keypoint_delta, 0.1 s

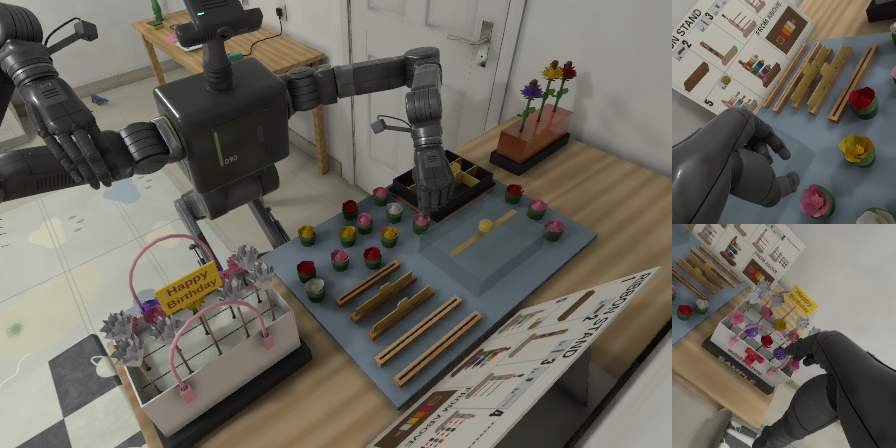R -417 369 584, 0 100 0, 68 0 -73, 96, tips 15 -12 123, 21 106 124, 4 106 125, -13 107 122, -28 104 102. L 157 614 707, 0 100 -6, -10 6 99, 7, tips 15 -31 124, 15 -63 125, 6 -44 74, -10 -40 66, -21 -39 59. Base. Camera 723, -4 67 74, 100 6 0

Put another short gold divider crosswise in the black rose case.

R500500499500500501500501501t500500500i500500500r500500500 L472500451496500505509500498t500500500i500500500m500500500r500500500l500500500
